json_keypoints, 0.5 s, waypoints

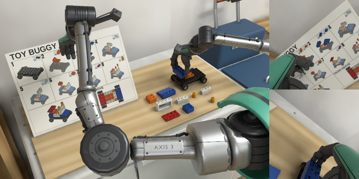R 590 -8 87, 1 1 -100, 100 -1 1, 57, tips 15 11 124, 24 83 125, 7 84 125, -10 43 56, -22 42 51. L 541 407 284, 0 0 -100, -100 0 0, 96, tips 15 12 123, 21 -106 124, 4 -106 125, -13 -107 122, -28 -104 102. Base. Camera -209 610 759, 71 -36 -61, -47 -88 -3
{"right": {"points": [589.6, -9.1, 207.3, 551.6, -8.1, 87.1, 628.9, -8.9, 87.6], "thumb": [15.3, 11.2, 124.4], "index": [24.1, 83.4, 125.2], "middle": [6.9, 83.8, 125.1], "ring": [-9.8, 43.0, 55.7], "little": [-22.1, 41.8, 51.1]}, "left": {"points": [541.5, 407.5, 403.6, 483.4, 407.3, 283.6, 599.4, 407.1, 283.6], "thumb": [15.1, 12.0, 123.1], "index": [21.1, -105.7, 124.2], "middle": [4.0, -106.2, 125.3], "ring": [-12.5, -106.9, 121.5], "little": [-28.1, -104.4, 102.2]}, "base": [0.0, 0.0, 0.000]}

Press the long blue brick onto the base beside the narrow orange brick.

{"right": {"points": [589.1, -10.2, 189.8, 558.7, -8.8, 69.6, 621.1, -9.7, 70.0], "thumb": [18.3, 47.6, 116.2], "index": [22.5, 63.7, 122.3], "middle": [5.5, 65.1, 120.3], "ring": [-9.9, 43.2, 55.6], "little": [-21.8, 41.8, 51.0]}, "left": {"points": [541.5, 407.3, 403.7, 483.4, 407.1, 283.7, 599.4, 406.9, 283.6]}, "base": [0.2, 0.0, 0.000]}
